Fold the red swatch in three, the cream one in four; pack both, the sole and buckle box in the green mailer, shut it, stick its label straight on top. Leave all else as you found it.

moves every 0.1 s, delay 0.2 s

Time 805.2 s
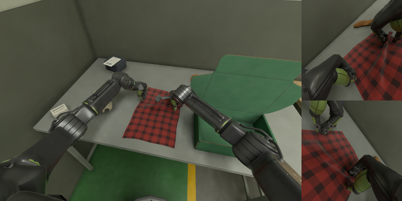C547 R534645375512599502493498600004t515527623i521544623m504547624r488547622l472590609e574594286 L489644388512599495441503419000t515461625i521450626m504450626r488449622l472410609e431599306 E512547

Rt503524491i498487493m500493497l500498501 Lt500496498i500502499m500501499
R501499499500500500500t503523492m500494497l500499500 Lt501495498
Rt502515496i499491496m501496499l500501500 Lt501496499
Rt502516495i499489495 Lt501495499
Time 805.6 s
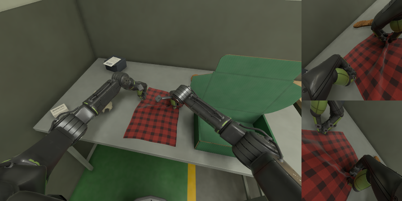C547 R533645375512599503493498600000t515532622i521546624m503544623r488547622l473588610e574594286 L489644388512599495441503419000t514461624i521452625m504451625r488449622l472410609e431599306 E512547

Rt501514496i499490496m499496498
Rt501515496
Lt501496498i500499500
Rt501518494m500496498
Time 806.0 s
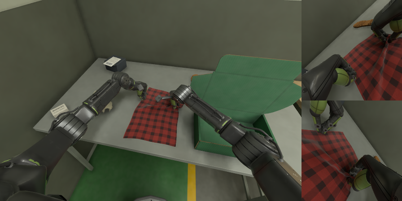C547 R534645375512599502493498600000t516532623i523544624m504545624r488547622l472588609e574593286 L489644388512599495441503419000t514461625i521452625m504451625r488449622l472410609e431599305 E512547

Rt502521492i496490495m501495497
Rt502521492 Lt501495499
hold
R500499499i499488494
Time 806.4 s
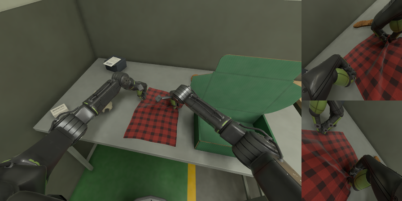C547 R534645375512599502493499600000t514532623i520546624m506544624r488547622l472589609e574593286 L489644388512599495441503419000t514461624i521452625m504451625r488449622l472410609e431599305 E512547

R499499499 L502498498
hold
R499500499t503517494i497490495m499496498 L502499498t500496498
R499500499t502514495i497492496m498496498 L502499499
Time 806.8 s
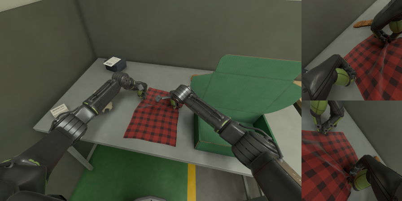C547 R533645375512599502493498600000t515533623i523545624m506545624r488547622l472589609e573593286 L489644387512599495441503419000t514461625i521452625m504451625r488449622l472410609e431599305 E512547

R498500499t502516495 L502499499
Rt502515495 L502499498
R500500499t503516495i498490496 L502499498t501496499
R500500500t504520493i498488494m501495497
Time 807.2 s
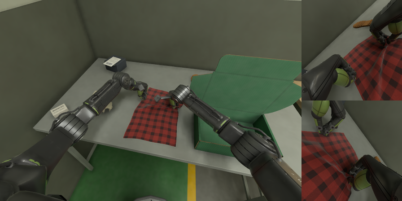C547 R532645375512599502493498600000t513534623i521546624m504544624r488547622l472589609e573593286 L490644387512599495441503419000t514461624i521452625m504451625r488449622l472410609e432599306 E512547

R500500500t505524491i499485493m501494497 L502499499
R500500500t506527488i499483491m502493496 L502499499
R499500499t506531485i497481490m502492495 L502499498i501498500
R499500499t507535482i497479488l500499500 L502498498
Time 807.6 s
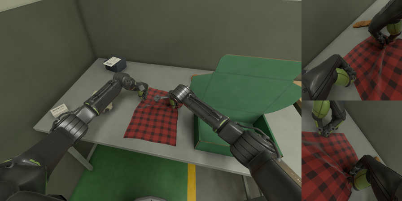C547 R532645376512599502493498600000t513534623i520546624m503544624r488547622l472589609e572593287 L491645387512599495441503419000t514461624i521452625m504451625r488449622l472410609e432599306 E512547

R498500499m502491494
R498500499 L502499499
Rl500503499 L502499499
R499500499
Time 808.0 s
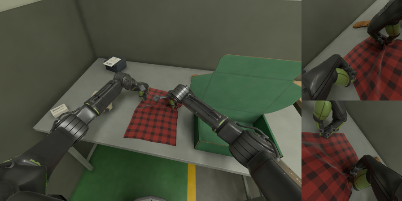C547 R531645376512599502493498600000t513535623i521545624m505545625r488546622l473585610e571593287 L491645387512599495441503419000t514461624i522452625m504451625r488449622l472410609e432599306 E512547

hold
L501499498
hold
hold
hold
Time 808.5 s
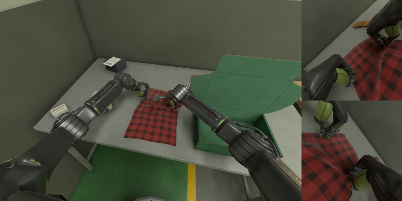C547 R531645376512599502493498600000t513535623i521545624m504545625r488546622l473586610e571593287 L492645387512599495441503419000t514461624i522452625m504451625r488449622l472410609e432599306 E512547

R499498497501500500500t506531485i497482490m501491495 L500496498501500500500
R498494496502499500500t505529487i497483491m501492495 L500493496502500499500
R498489493505499500500t505527488i497484492 L499489493504499498500
R498484491507500501500t505524491i498485493m502494497 L499485490505499496500
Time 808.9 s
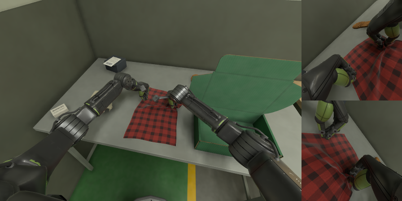C547 R530644375512599505492496600000t513535623i521546624m503545624r488546622l473586610e572594286 L491643386513599497441505419000t514461624i522452625m504451625r488449622l472410609e431600305 E512547

R497482490507499501500t504516495i498490495m502496498l500503499 L499484489505499496500
R497483491506499501500t503509498i499494497m501498499l500504499 L499485490505499496500
R497488493505500500500e508499498 L500488493504500497500
R499492495503500500500e505498499 L501493495502500499500
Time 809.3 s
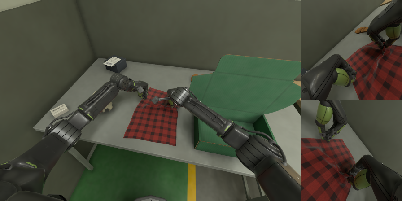C547 R529637372511598515492486599000t514534623i523545624m504546625r488547622l472588610e577596284 L491637382519598505443515419000t514461624i522452625m504451625r488449622l472410609e424602301 E512547

L500496497501500500500
Rt503508497 L500498498
R500499499
hold
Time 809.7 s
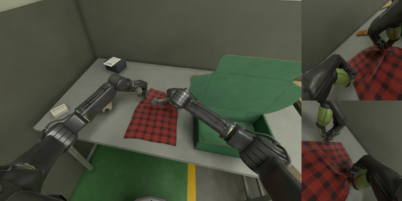C547 R528636371511598516491485598000t513534623i521546624m504546625r488547622l472590609e579595283 L491636382519598506443516419000t514461624i522452625m504451625r488449622l472410609e423603299 E512547

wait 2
L501499499t500499499i501494501m500497500r499497500
L501499500t500512501i502482503m499484502r499484502l500499500
L501500501499501500500t500526501i503469502m500476502r498474501l500501500
L502501501498501500500t500529500i501468500m500475500r500472500l501504501
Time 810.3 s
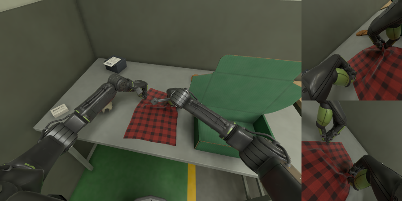C547 R528636371511598516491485598000t513534623i521546624m504545625r488547622l472590609e579595283 L491636382519598506443516419000t514462624i522450625m504449625r487448622l472409609e423603299 E512547

L502501501498501501500i498478498m500484499r500481499l501505501
L502501501499501501500i498489497m500487499r501491499l500500499
L502500501499501501500t501503500r501496499
L502501501498501501500t501500500
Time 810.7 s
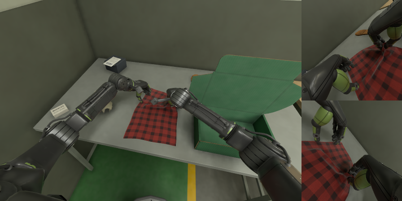C547 R528636371511598516491485598000t513534623i521546624m504545625r488547622l472590609e579595283 L492637383519598503442514420056t514490624i522417627m504422625r487417623l473417611e425602301 E512547

L501501502498501501500i499500500m500499500
R501499499 L501501502499502501500
L501501501499502501500
R501499499501500500500 L502501501498501501500
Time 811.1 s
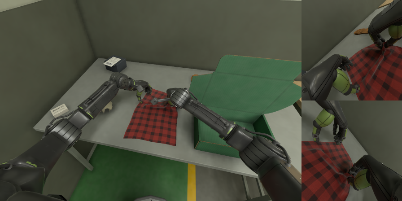C547 R528636371511598516491485598000t513534623i521546624m504545625r488547622l472590609e579595283 L492638384517599501440511421061t515491624i521415625m504416625r488415622l473417611e427601303 E512547

L502500501498501500500
L502500501499501500500
L501501501499501501500
L501501501498501501500
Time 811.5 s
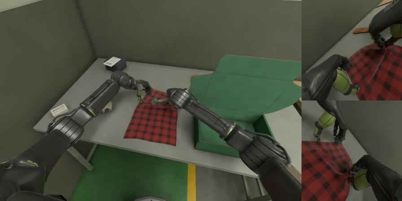C547 R528636371511598517491484598000t513534623i521546624m504545625r488547622l472590609e579595283 L492639385517599497438508422061t515491624i521415625m504416625r488415622l473417611e429600304 E512547

L501501501
L502501501499501501500
L502501500499501501500
L501502500
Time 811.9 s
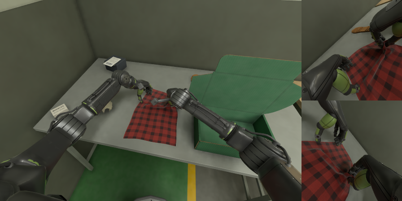C547 R528636371511598517491484598000t513534623i521546624m504545625r488547622l472590609e579595283 L493640386515599495437505422061t515491624i521415625m504416625r488415622l473417611e431598306 E512547

L501505500499501500500
L501508501499501501500
L501507500
L501505499500500500500
